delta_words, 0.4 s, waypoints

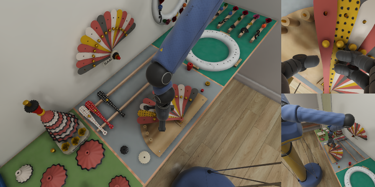R 50 777 300, -1 100 1, 5 -1 100, 30, tips 0 -29 159, 15 24 160, -15 24 161. Base. Camera 1590, -6 86 51, 100 8 0

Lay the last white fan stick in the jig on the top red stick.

R up 4 open 11t500497500i500507500m500508500 B500500500
